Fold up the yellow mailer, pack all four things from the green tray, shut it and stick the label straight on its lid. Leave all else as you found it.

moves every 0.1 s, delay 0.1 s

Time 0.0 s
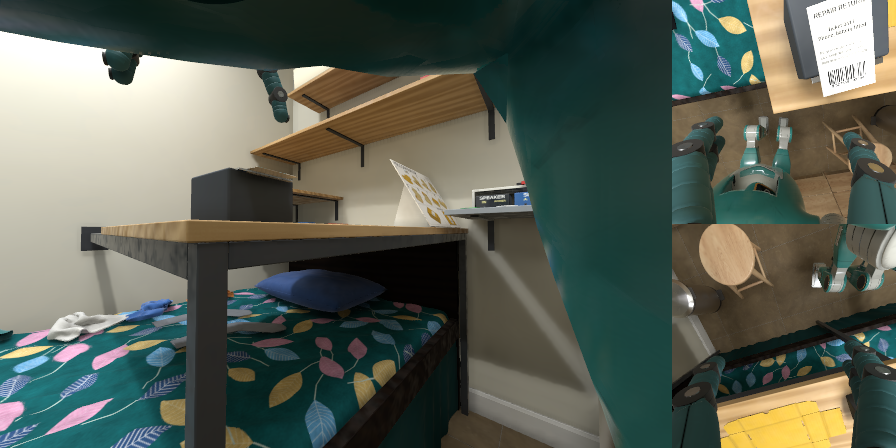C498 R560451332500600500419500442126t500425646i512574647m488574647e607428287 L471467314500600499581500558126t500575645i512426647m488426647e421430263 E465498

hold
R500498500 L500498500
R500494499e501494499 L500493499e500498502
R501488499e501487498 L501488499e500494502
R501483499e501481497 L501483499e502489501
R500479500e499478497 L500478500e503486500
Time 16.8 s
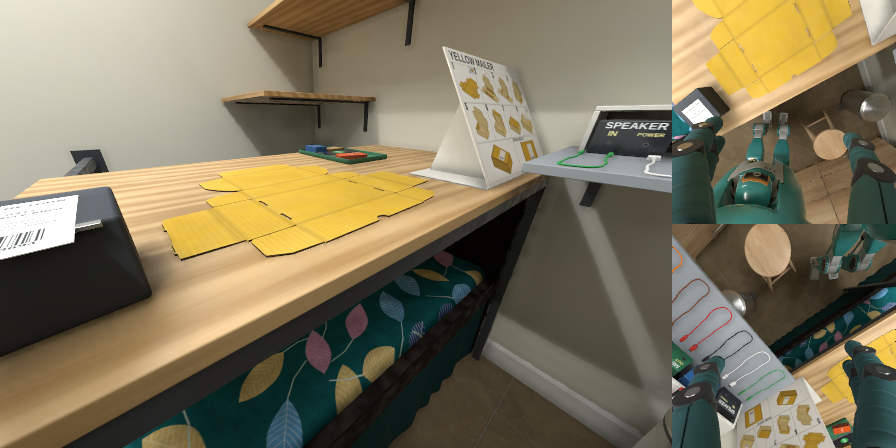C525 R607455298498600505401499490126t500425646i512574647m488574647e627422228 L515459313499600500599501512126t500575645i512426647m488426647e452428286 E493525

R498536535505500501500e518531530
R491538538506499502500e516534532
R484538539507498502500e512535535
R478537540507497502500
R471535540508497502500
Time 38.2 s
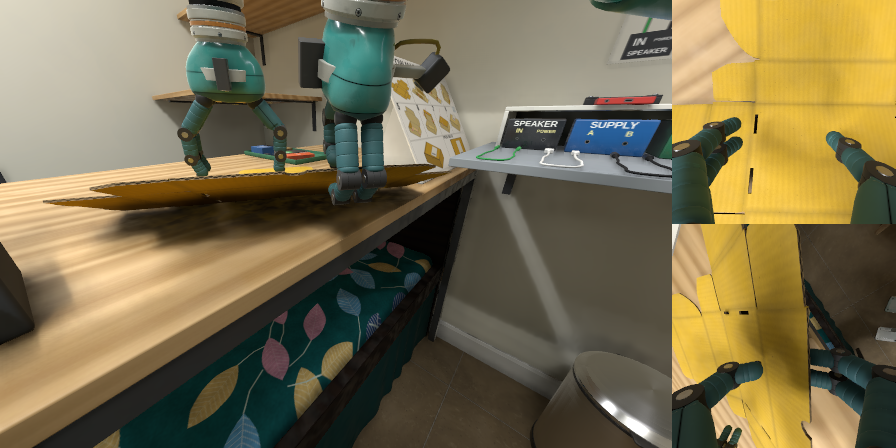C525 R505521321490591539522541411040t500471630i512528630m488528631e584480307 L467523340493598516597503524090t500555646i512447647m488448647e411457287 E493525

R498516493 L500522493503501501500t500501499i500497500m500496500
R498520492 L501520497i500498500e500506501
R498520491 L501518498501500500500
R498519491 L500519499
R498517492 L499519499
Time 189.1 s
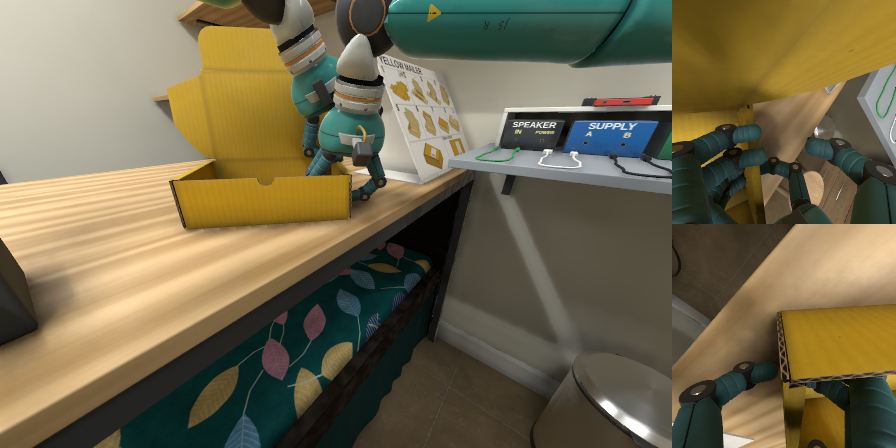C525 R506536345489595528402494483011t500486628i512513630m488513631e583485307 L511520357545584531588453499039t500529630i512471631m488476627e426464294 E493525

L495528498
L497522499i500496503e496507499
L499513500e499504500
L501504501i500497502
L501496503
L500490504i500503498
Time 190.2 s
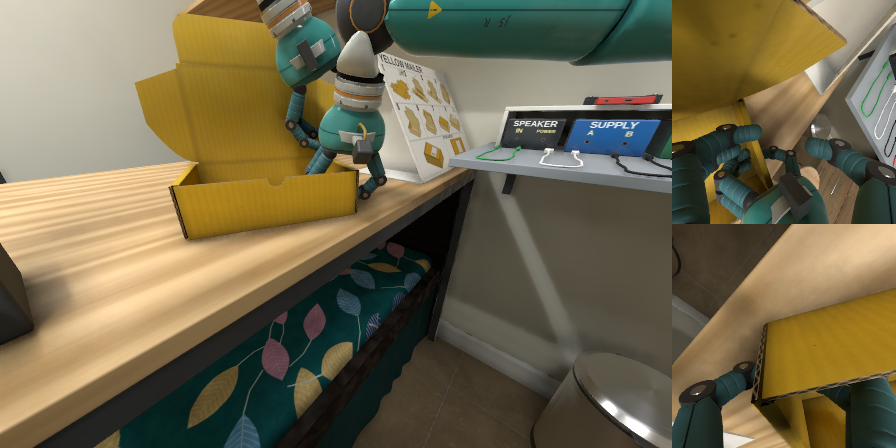C525 R506536345489595528402494483012t500485628i512514630m488514631e584484307 L505511355546584530588452500050t500529630i512471631m488452635e422459292 E493525

L470498491m500515496
Rt500501499 L488501496m500507498
hold
R500502500
hold
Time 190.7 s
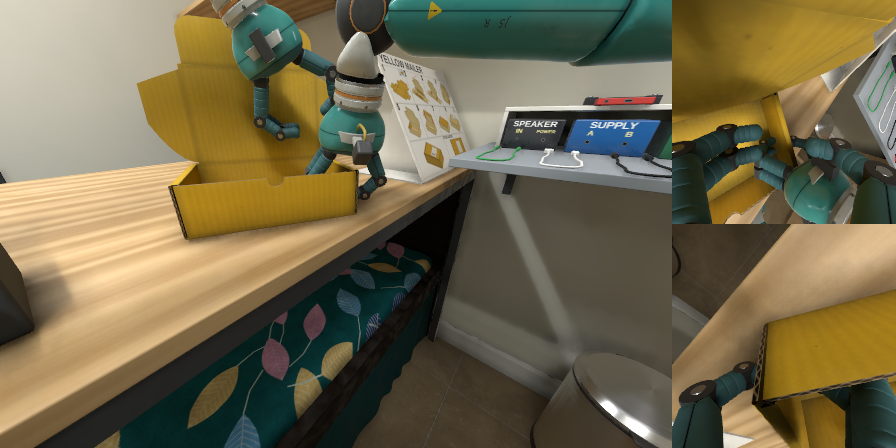C525 R506536345489595528402494483011t500486627i512514630m488514631e584484306 L494509352546584530588452500041t500529630i512472631m488471631e410458286 E493525

Rt500501500
hold
L500502501
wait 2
Rm500498500
hold
R500501500500498500500t500499502i500496501m500499500 L496501496500499501500
R500501500500494499500 L485499483499495504500
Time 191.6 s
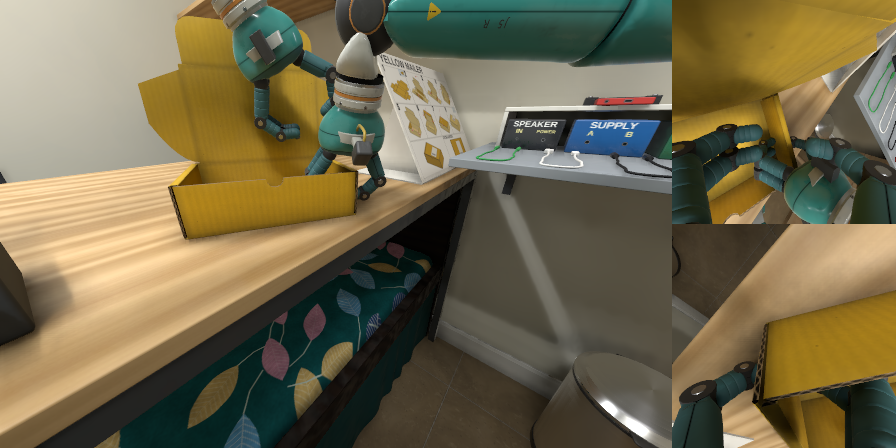C525 R506536345489595528402494483011t500486628i512514630m488513631e584485306 L494510352546584530588452500041t500529630i512472631m488471631e410458287 E493525

R500501501500490498500i500496501 L474497472498491506500e478480484
R500500501501488498500i500495500m500500499 L470496467498490507500
R500500500501489498500i500498500 L469497467497490508500
R500500500500494499500t500505497i500496498m500496498 L469497468497490508500
Rt500513492i500492494m500490495 L468498469497491508500
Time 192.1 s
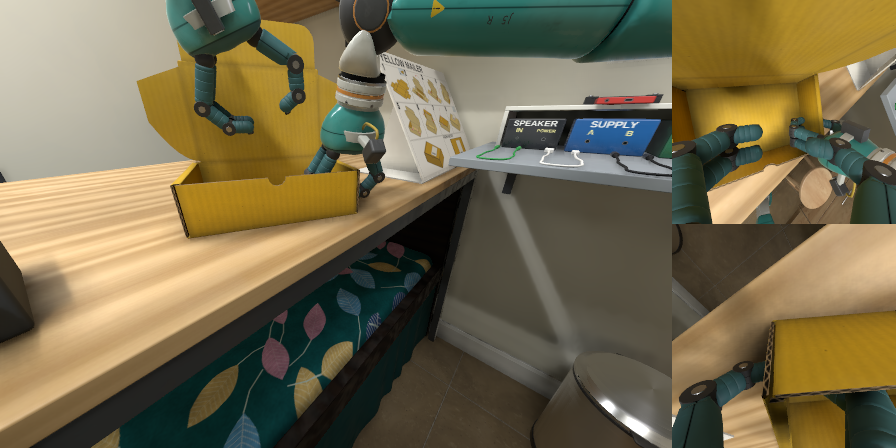C525 R506536345487596527406497465010t500484630i512509631m488513630e584484307 L479508337530589533592463517040t500529630i512472631m488471631e400449278 E493525

R500500500t500518487i500487490m500486492 L464497471497493508500
R496500501500499500500t500516489i500486491 L461497473496495508500e481489477
R484500502500498500500t500516490i500485491m500488494 L459498475495497508500e481489475
R473500504500497500500 L457499477495498508500
R469501504500497500500 L456500478495500508500
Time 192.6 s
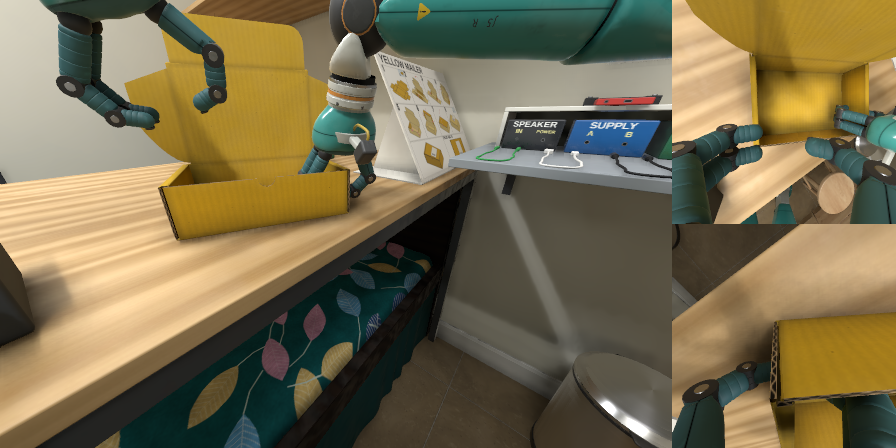C525 R501536346487596526407497463004t500488628i512509630m488509629e581484307 L457506321512595530594479528040t500529630i512472631m488472631e388443265 E493525

R468500504501497500500 L456497479496502507500
R469501503500496500500 L455498479496504506500
R470500502500496500500 L454498480496506506500
R471500500500496500500 L454498481496507506500
R472500497500496500500 L455499481496507505500
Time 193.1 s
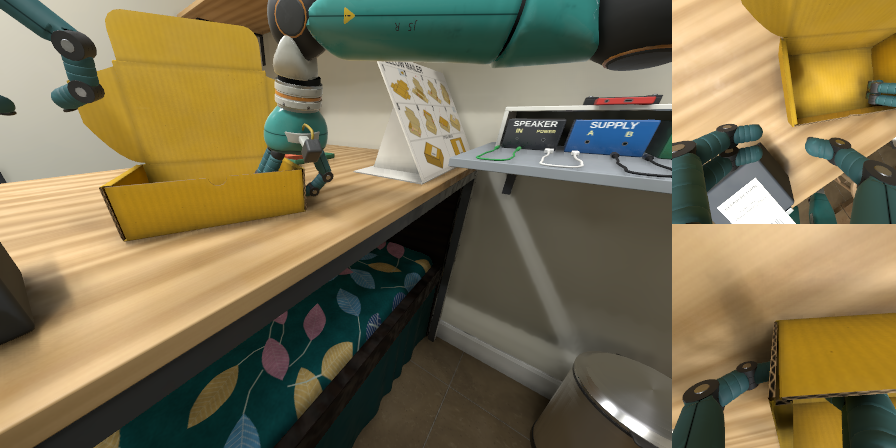C525 R486536347485596525410497457004t500488628i512509630m488509629e565484309 L435505310503597524597491524040t500529630i512472631m488472631e376443247 E493525

R473500495500496501500 L455498481495507505500
R473500495501496501500 L460498483496507505500
R473501494501496500500 L478499491
R473501494500496500500m500487492
R474500494500496500500
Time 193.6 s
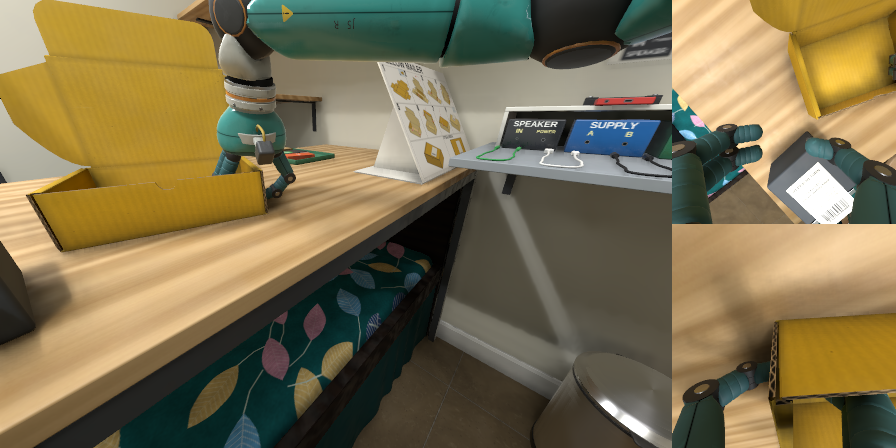C525 R469537345483596524414497450004t500488629i512509630m488509629e551484309 L414504301498598518599499513040t500529630i512472631m488472631e371445231 E493525

R477500495500496500500
R487500497
hold
hold
hold
